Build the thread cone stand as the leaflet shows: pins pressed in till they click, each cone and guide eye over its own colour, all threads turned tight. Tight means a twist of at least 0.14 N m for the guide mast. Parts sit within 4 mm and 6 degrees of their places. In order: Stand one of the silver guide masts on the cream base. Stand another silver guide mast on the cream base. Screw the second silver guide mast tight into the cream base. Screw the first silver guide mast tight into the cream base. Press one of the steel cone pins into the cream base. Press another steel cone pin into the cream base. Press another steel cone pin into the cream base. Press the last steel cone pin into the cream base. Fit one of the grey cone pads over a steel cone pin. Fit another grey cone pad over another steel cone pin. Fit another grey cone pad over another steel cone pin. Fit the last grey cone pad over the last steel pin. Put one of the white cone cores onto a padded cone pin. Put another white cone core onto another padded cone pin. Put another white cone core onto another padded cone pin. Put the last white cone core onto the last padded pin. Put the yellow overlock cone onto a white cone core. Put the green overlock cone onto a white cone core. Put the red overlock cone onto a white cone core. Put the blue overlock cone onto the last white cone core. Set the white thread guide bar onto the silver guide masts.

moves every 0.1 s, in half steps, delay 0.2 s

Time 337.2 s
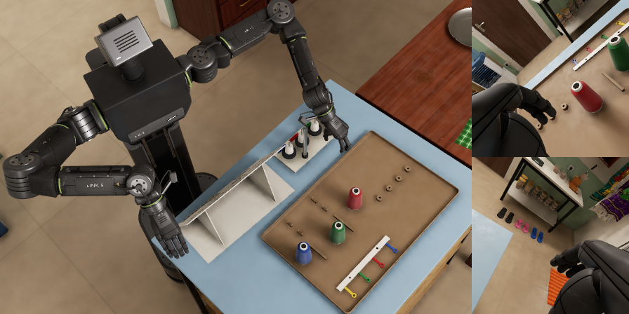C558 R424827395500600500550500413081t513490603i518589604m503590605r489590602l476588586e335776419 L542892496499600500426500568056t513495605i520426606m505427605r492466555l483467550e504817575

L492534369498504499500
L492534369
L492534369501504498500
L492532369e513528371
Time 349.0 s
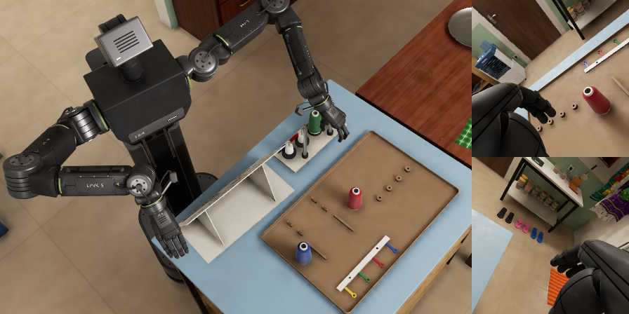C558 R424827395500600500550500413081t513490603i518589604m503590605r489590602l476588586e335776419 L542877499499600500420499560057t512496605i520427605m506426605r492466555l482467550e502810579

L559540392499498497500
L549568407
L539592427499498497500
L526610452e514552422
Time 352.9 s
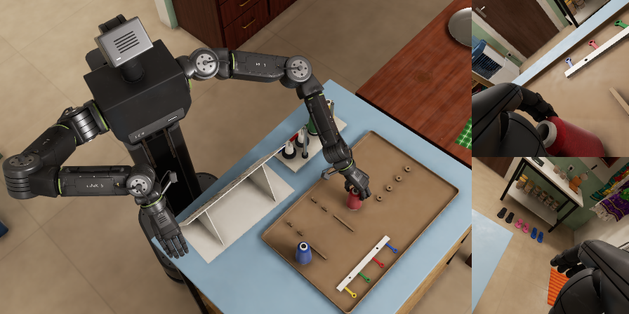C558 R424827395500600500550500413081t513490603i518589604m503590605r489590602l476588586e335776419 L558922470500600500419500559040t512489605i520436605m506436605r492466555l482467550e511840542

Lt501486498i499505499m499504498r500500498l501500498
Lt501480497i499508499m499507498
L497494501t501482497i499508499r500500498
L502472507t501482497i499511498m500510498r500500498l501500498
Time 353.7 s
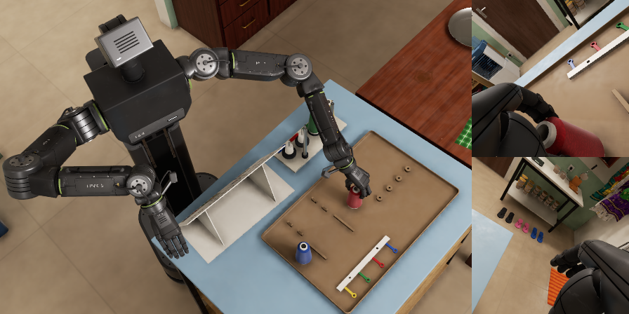C558 R424827395500600500550500413081t513490603i518589604m503590605r489590602l476588586e335776419 L559917471500600500419500559037t513487604i520438605m505438605r492466552l483467547e511835547

L529396585t501481496r500500498l500500498
L509400591500502500500
L487404595
L461410596r500499498l500499499
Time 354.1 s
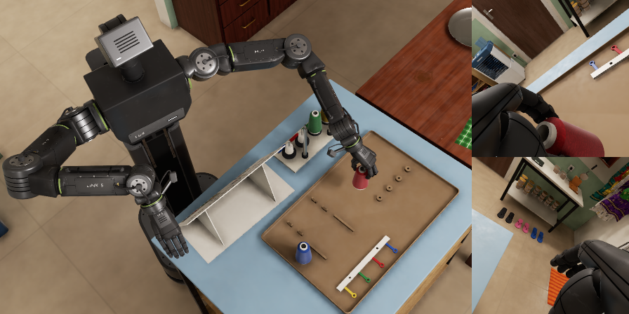C558 R424827395500600500550500413081t513490603i518589604m503590605r489590602l476588586e335776419 L565900484500600500419500559037t513487604i520438605m505438605r492466550l482467545e510824560

L442416596501502503500
L426426592e445432593
L417432589501502503500
L409438586499502502500
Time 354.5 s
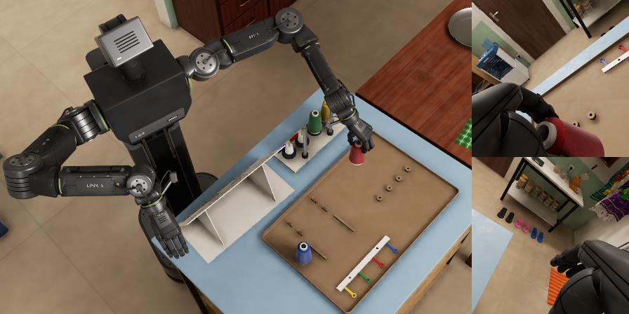C558 R424827395500600500550500413081t513490603i518589604m503590605r489590602l476588586e335776419 L559885501501600500420501559037t512487604i520438605m505438605r492465548l482466544e503811577

L405442587r500499499l500499499
L401446585499504502500
L397450584
L394464585
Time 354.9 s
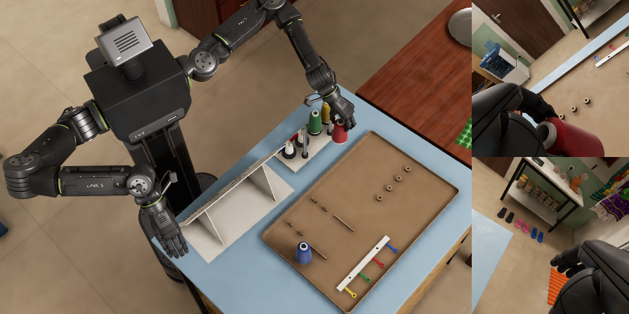C558 R424827395500600500550500413081t513490603i518589604m503590605r489590602l476588586e335776419 L544874516501600499420501560037t512487604i520438605m505438605r492465547l482465543e488799592

L395484583501502503500e392454552
L404524576e410484544
L419562564e435520538
L443594545501502503500e469556531
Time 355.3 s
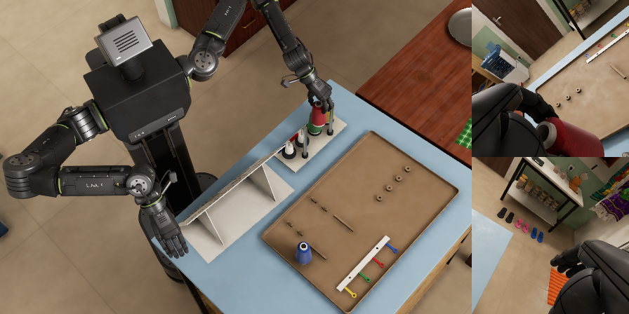C558 R423827395500600500550500413081t513490603i518589604m503590605r489590602l476588586e336776419 L526869530501600500421501561037t512487604i520438605m505438605r492464547l482465543e470791602

L467606526
L483596511
L492574504
L494544500
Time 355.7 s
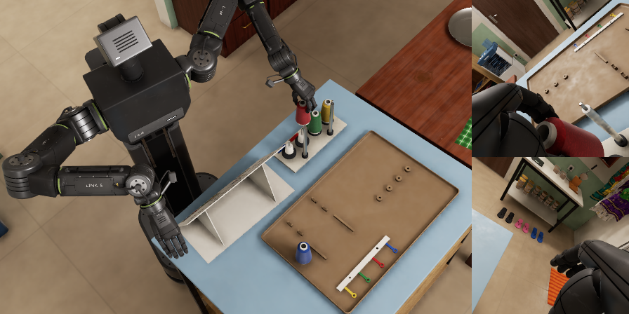C558 R423827395500600500550500413081t513490603i518589604m503590605r489590602l476588586e336776419 L517885537500600500422500562037t512487604i520438605m505438605r492464547l482465543e466803607

hold
hold
hold
hold
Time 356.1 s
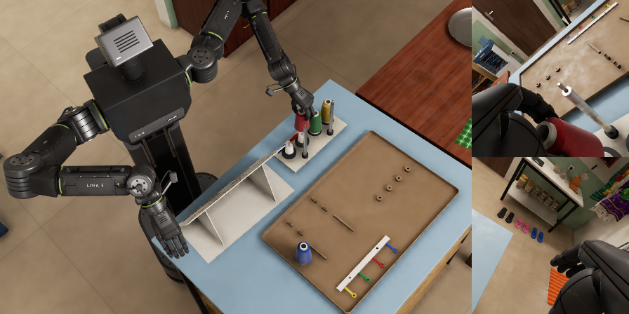C558 R424827395500600500550500413081t513490603i518589604m503590605r489590602l476588586e336776419 L517893537499600500422500562037t512487604i520438605m505438605r492464547l482465543e468808607

L501522503
L501548504
L501574504
L499584502
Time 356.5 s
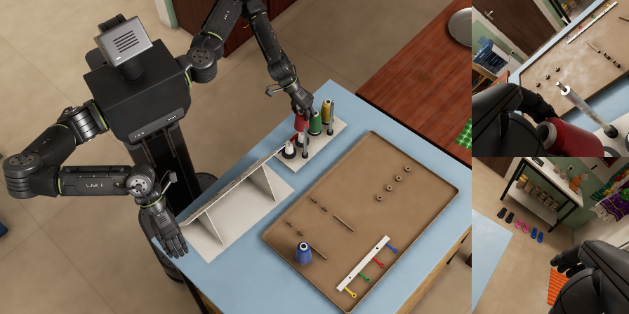C558 R423827395500600500550500413081t513490603i518589604m503590605r489590602l476588586e336776419 L517895537499600500422500562037t512487604i520438605m505438605r492464547l482465543e469810607

L499576502
L497560501
L497542501
L496530501
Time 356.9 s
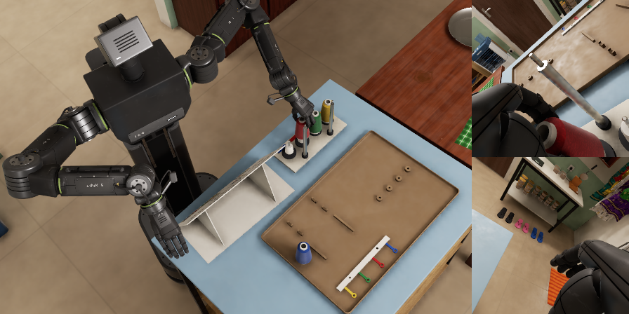C558 R424827395500600500550500413081t513490603i518589604m503590605r489590602l476588586e336776419 L517909538499600500422500562037t512487604i520438605m505438605r492464547l482465543e471821606

hold
hold
hold
hold
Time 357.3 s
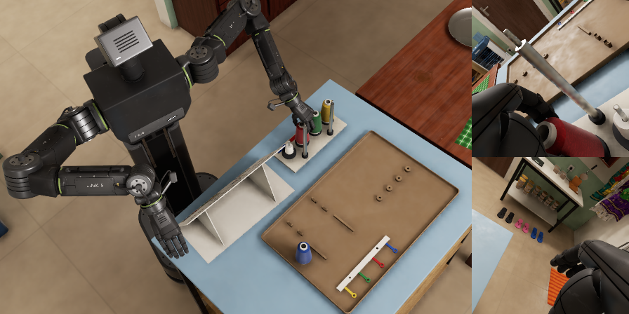C558 R423827395500600500550500413081t513490603i518589604m503590605r489590602l476588586e336776419 L517914538499600500422500562037t512487604i520438605m505438605r492464547l482465543e471825605

L498498499t500491499i499505499m500505499
Lt500499500i500501500m500501500
Lt500501500i500499500m500499500
L499498502t500501500i500498500m500498500
Lt500501500i500497500m500497500
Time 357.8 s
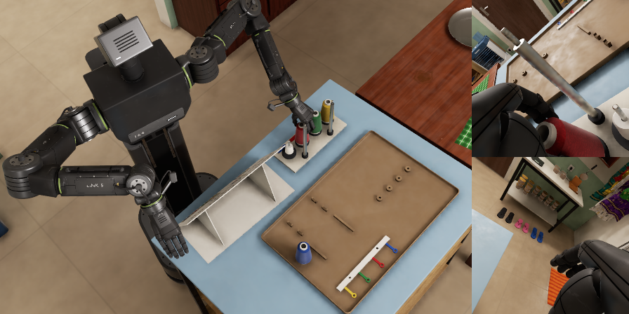C558 R424827395500600500550500413081t513490603i518589604m503590605r489590602l476588586e336776419 L517914538499600500422499562039t512489605i520438605m505437606r492464547l482465543e471825605

Lt500502500i500497500m500497500
Lt500507500i500491500m500492500r500500502l500501503
Lm500492500r500501503
Lt500504500r500501506l501502505
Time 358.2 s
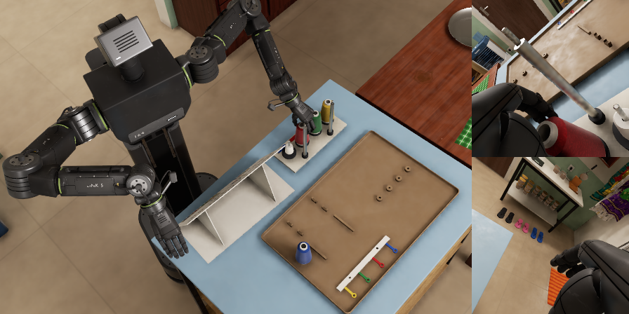C558 R423827395500600500550500413081t513490603i518589604m503590605r489590602l476588586e336776419 L517914538499600500422500562044t512490605i520434605m505434606r492464547l482465543e471825605

Lr500501505l500500503
Li500499500
Ll500500501
L497484501r500500502l500500501
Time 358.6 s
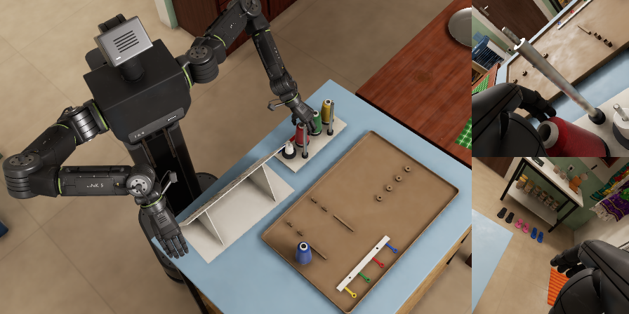C558 R423827395500600500550500413081t513490603i518589604m503590605r489590602l476588586e336776419 L517914538499600500422499562056t512495605i520427605m505427606r492466553l482466547e471825605

L497456501r500501502l501501502
L496422499r500500501l500500501e490440511
Re502498501 L497390497r500500501l501501502e486416508
L500374487498502499500
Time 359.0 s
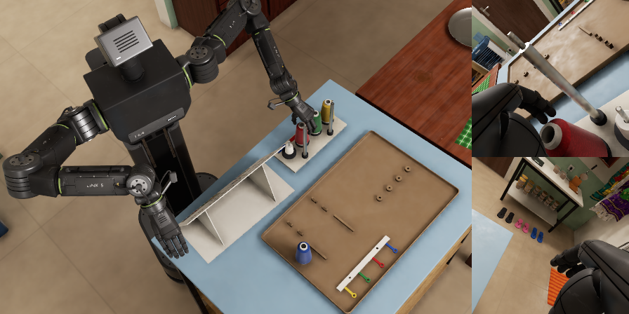C558 R424827395500600500550500413081t513490603i518589604m503590605r489590602l476588586e336776419 L517910538499600500422500562056t512495605i520427606m505427606r492466555l482467549e471820606

L506370472
L514384445500504500500
L523408415500504500500
L530442389500504500500
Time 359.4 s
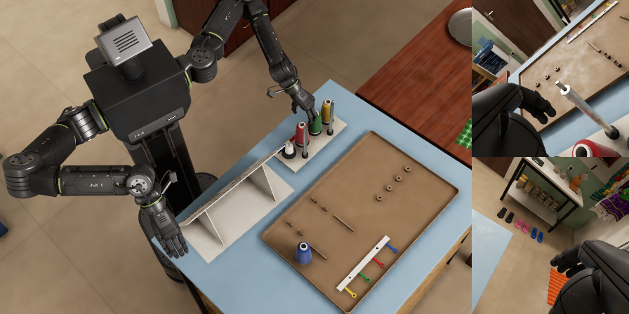C558 R423827395500600500550500413081t513490603i518589604m503590605r489590602l476588586e336776419 L518889535500600500422500563056t512495605i520427606m505427606r492466556l483467550e470804605

L533474374500504500500
L535498370498504499500e608552425
L535514368e607558411
L535520370499504497500
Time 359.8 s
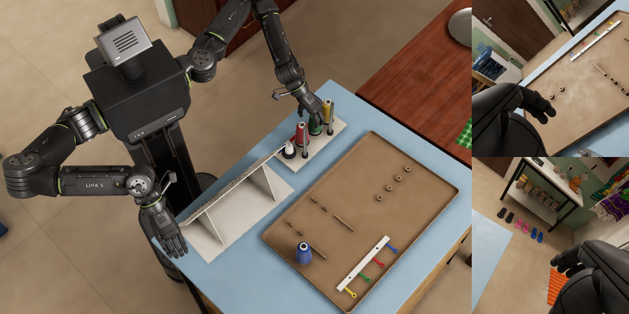C558 R423827395500600500550500413081t513490603i518589604m503590605r489590602l476588586e336776419 L524880516499600501424499565056t512495605i520427606m505427606r492466556l483467550e487807595

L535524368499504497500
L531526369499504497500
L525528367499504497500
L515530367499504497500
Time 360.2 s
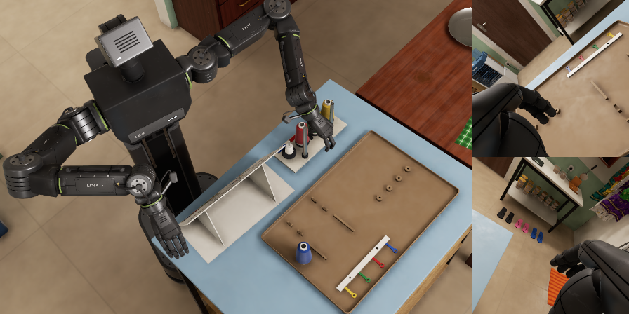C558 R424827395500600500550500413081t513490603i518589604m503590605r489590602l476588586e335776419 L531884493499600500425499566056t512495605i520427606m505427606r492466556l483467550e503815577

L504532365499504497500
L491534367499504497500e536536366
L480536369499504497500e525532367
L468538373499504497500
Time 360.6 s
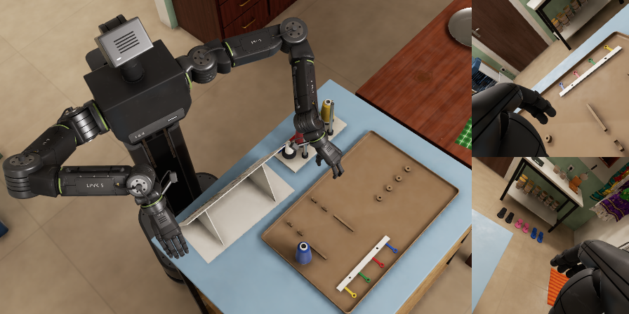C558 R424827395500600500550500413081t513490603i518589604m503590605r489590602l476588586e335776419 L534889470499600500427499568056t512495605i520427606m505427606r492466556l483467550e512822555

L456540375499504497500
L443542381
L433544386498504499500
L426542394
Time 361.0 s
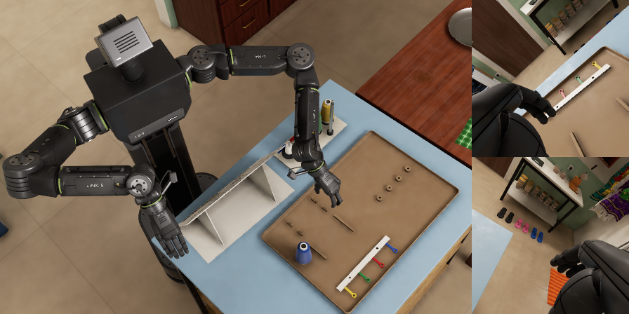C558 R423827395500600500549500413081t513490603i518589604m503590605r489590602l476588586e335776419 L528896448499600500428499570056t512495605i520427606m505427606r492466556l483467550e514828533

L421542401498504499500e470536391
L426536416
L439530433499502497500
L457520454
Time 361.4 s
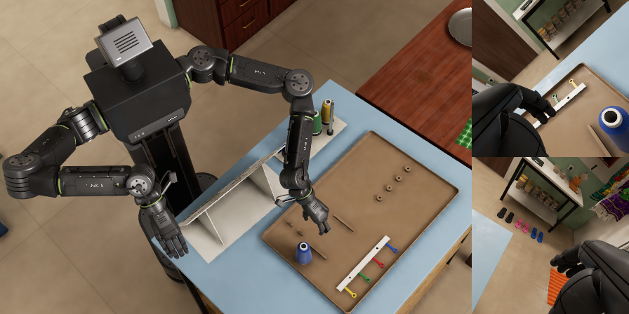C558 R423827395500600500549500413081t513490603i518589604m503590605r489590602l476588586e335776419 L516904429499600500430499571056t512495605i520427606m505427606r492466556l483467550e509834515

hold
hold
L497500501
hold
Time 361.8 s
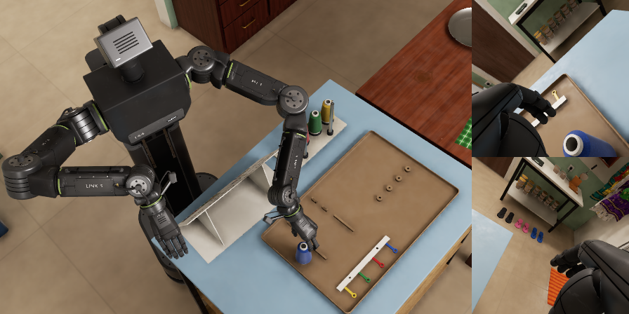C558 R423827395500600500550500413081t513490603i518589604m503590605r489590602l476588586e335776419 L509907421500600500430500572056t512495605i520427606m505427606r492466556l483467550e506837509

hold
hold
L499498502
L501498503
hold
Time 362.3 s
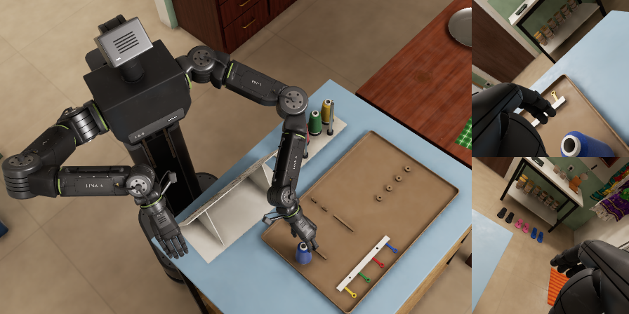C558 R423827395500600500550500413081t513490603i518589604m503590605r489590602l476588586e335776419 L509908421500600500430500572056t512495605i520427606m505427606r492466556l483467550e506837508

hold
hold
L501516503
L502536501
L502554501
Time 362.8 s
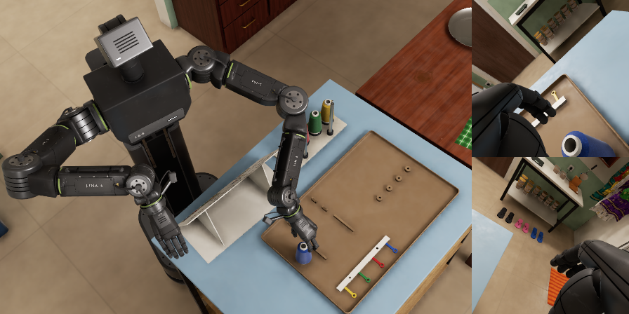C558 R423827395500600500550500413081t513490603i518589604m503590605r489590602l476588586e335776419 L510908421500600500430500572056t512495605i520427606m505427606r492466556l483467550e506837509

L500562500
L499556502
L497546503
L497526503
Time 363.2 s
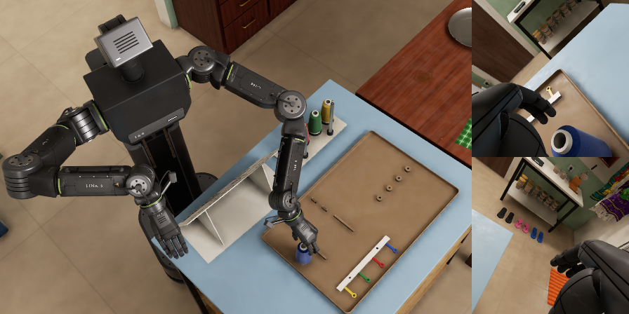C558 R423827395500600500550500413081t513490603i518589604m503590605r489590602l476588586e335776419 L510917421500600500430500572056t512495605i520427606m505427606r492466556l483467550e504843507

L499512502
hold
hold
hold
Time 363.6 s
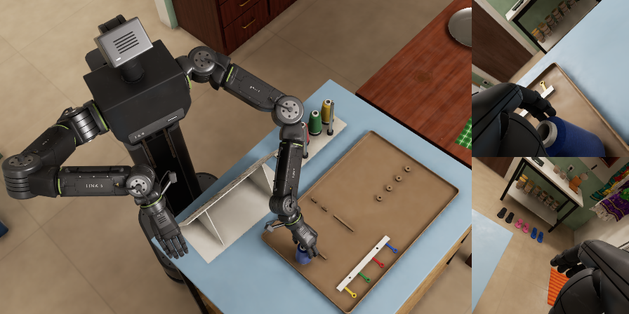C558 R423827395500600500550500413081t513490603i518589604m503590605r489590602l476588586e335776419 L510922421500600500430500572056t512495605i520427606m505427606r492466556l483467550e502845506

Lt500496500i500504500m500505500
hold
Lt500496500i500504500m500505500
Lt500496500i500505500m500505500
Lt500496500i500505500m500505500
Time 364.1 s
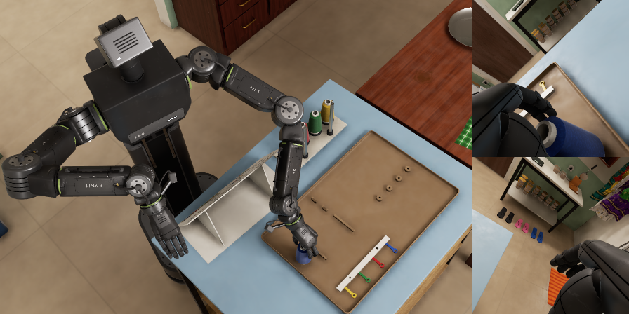C558 R423827395500600500550500413081t513490603i518589604m503590605r489590602l476588586e335776419 L510922421500600500430500572050t512492605i520430606m505431606r492466556l483467550e502845506

Lt500496500i500505500m500506500
Lt500496500i500505500m500506500
Lt500496500i500506500m500506500
Lt500501500i500506500m500500499
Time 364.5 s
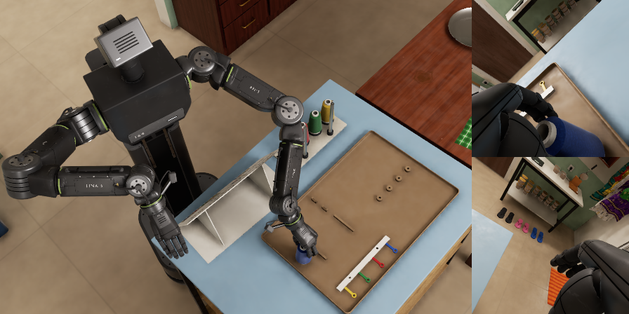C558 R423827395500600500550500413081t513490603i518589604m503590605r489590602l476588586e335776419 L510922421500600500430500572041t512489605i520435606m505436606r492466556l483467550e502845506

Lt501494499i499503499m500503498r500500499l500500499
Lt501486498i499505499m500506498r500500497l500500498
Lt501482497i499505498m500507498
L499484504500502500500t501486498i499505499m500506499l501500498e506486502
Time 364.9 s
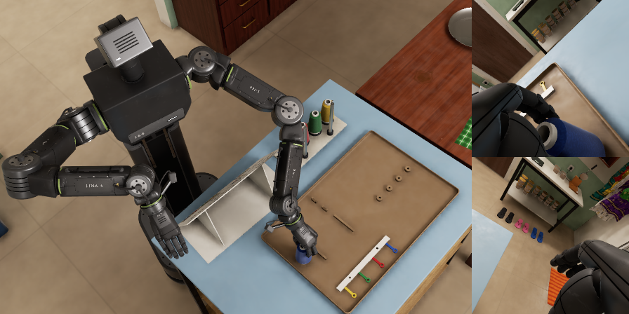C558 R423827395500600500550500413081t513490603i518589604m503590605r489590602l476588586e335776419 L510922421500600500430500572039t512490605i520438606m505438605r492466556l483467550e502845506

L499458508500504500500i499507499m500507499r500500498l501500498e516472510
L504434529500508500500r500500498e532458535
L513424562500512500500t501486498i499508499m500508498r499500498l500500498
L523430596500518500500t501484497i499509498m500509497r499500498l500500498
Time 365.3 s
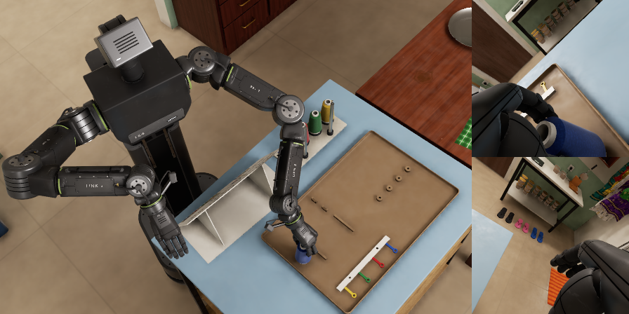C558 R423827395500600500550500413081t513490603i518589604m503590605r489590602l476588586e335776419 L510918421500600500431500573037t513487604i520437605m505438606r492466552l483467547e505841508

L528444617500522500500t501482497r500500498l500500498
L527456629500524500500t501481496i499509498m500509497r500500498l500500498
L524464632502524501500r500499498
L515466633501526503500l500499499
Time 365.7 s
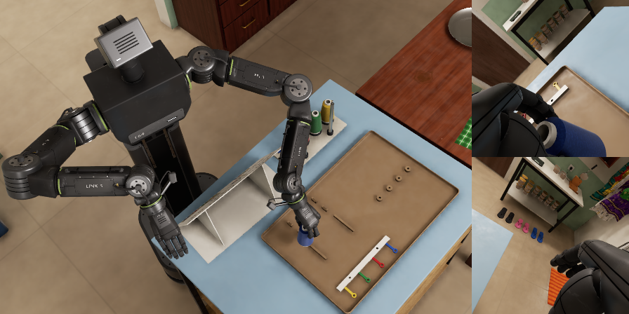C558 R423827395500600500550500413081t513490603i518589604m503590605r489590602l476588586e335776419 L514907437501600499439501579037t513488604i520438605m505439605r492466550l483467545e512833529

L506468634501528503500
L497468637502528501500
L490470637500528500500r500499499l500499499
L484472637500528500500
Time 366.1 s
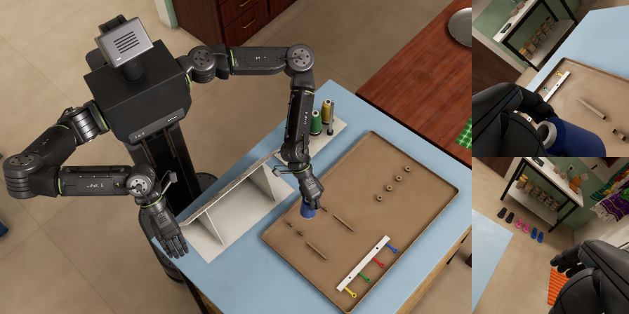C558 R424827395500600500550500413081t513490603i518589604m503590605r489590602l476588586e335776419 L517901460500600499453501588036t513487604i520438605m505439605r492465548l482466544e512825553

L478474635500528500500
L472476635502528501500
L468476633501528503500e433450608
L466476634501526503500
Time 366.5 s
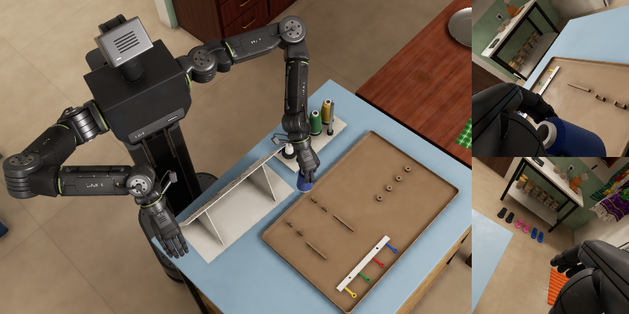C558 R424827395500600500550500413081t513490603i518589604m503590605r489590602l476588586e335776419 L514897484501600499468501595036t513487604i520438605m505439605r492465548l482465543e504816575

L464476634499526502500
L465476632500524500500e429406559
L469476625503520499500e424422555
L477486604501516498500e428460552
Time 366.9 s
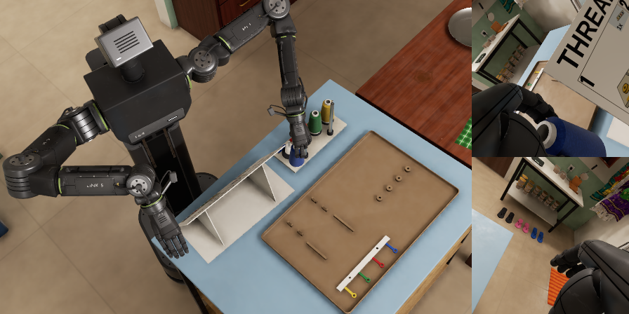C558 R424827395500600500550500413081t513490603i518589604m503590605r489590602l476588586e335776419 L508893507500600499483501599036t513487604i520438605m505439605r492465548l482465543e491804590

L481506576500514500500e443502545
L487516548e466518528
L493514525e484518515
Le493508506
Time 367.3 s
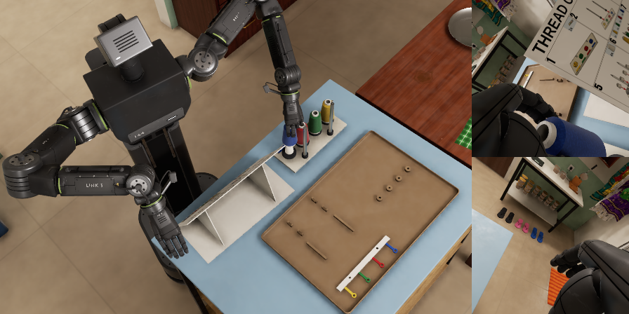C558 R423827395500600500550500413081t513490603i518589604m503590605r489590602l476588586e336776419 L504892523501600499493501600036t513487604i520438605m505439605r492465548l482465543e481800598

hold
hold
hold
hold
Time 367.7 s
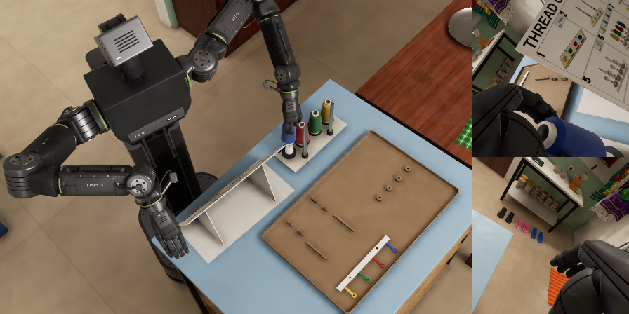C558 R424827395500600500550500413081t513490603i518589604m503590605r489590602l476588586e336776419 L504893525500600499494501600036t513487604i520438605m505439605r492465548l482465543e480801599

hold
L496498501
hold
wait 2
L500522500
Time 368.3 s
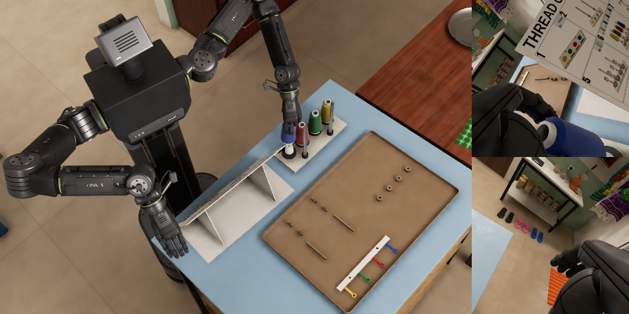C558 R424827395500600500550500413081t513490603i518589604m503590605r489590602l476588586e336776419 L504893525500600499494501600036t513487604i520438605m505439605r492465548l482465543e480801599

L500548500t500481496r500499499l500499500
L503572499
L501582498
L500576500
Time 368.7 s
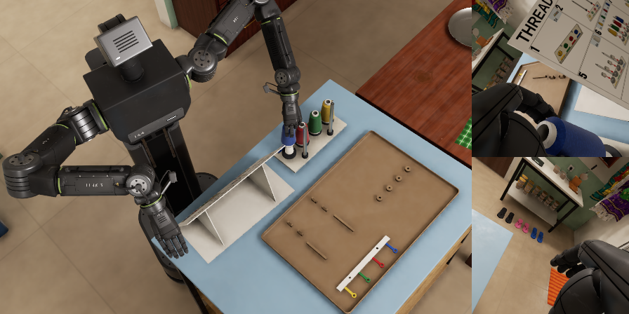C558 R423827395500600500550500413081t513490603i518589604m503590605r489590602l476588586e336776419 L504900525500600499494501600036t512487604i520438605m505439605r492464547l482465543e484805597

L499560502
L497542503
L497528503
L497516503
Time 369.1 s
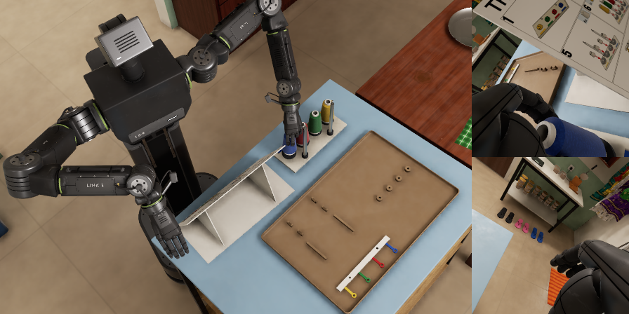C558 R424827395500600500550500413081t513490603i518589604m503590605r489590602l476588586e336776419 L504912525500600499494501600036t511487604i520438605m505438605r492464547l482465543e489812594

hold
hold
hold
hold
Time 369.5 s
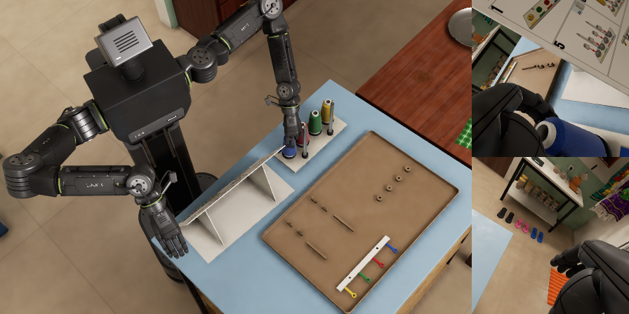C558 R424827395500600500550500413081t513490603i518589604m503590605r489590602l476588586e336776419 L504915525500600499494501600036t511487604i520438605m505438605r492464547l482465543e489814593

Lt501486498i500507499m500507498
Lt500495500i500502500m500502500
Lt500501500i500499500m500499500
Lt500501500i499499500m500499500
Lt500501500i499498500m500498500
